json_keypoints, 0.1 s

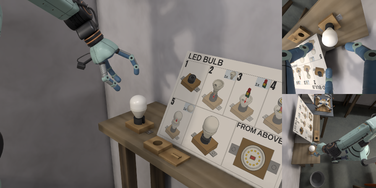R 463 107 187, 41 -29 -86, 85 45 26, 80, tips 0 -48 146, 42 24 147, -42 24 147. Camera -76 -723 520, 55 75 -37, 79 -61 -5
{"arm": {"points": [413.0, 142.3, 290.6, 419.9, 84.4, 174.4, 505.4, 130.0, 199.9], "thumb": [0.0, -47.9, 146.2], "index": [42.0, 23.9, 146.9], "middle": [-41.5, 23.9, 146.7]}}

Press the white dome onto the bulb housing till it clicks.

{"arm": {"points": [411.3, 144.5, 299.7, 417.9, 86.5, 183.4, 503.6, 132.0, 208.9], "thumb": [0.0, -47.9, 146.3], "index": [42.0, 23.7, 146.9], "middle": [-41.9, 24.6, 146.7]}}
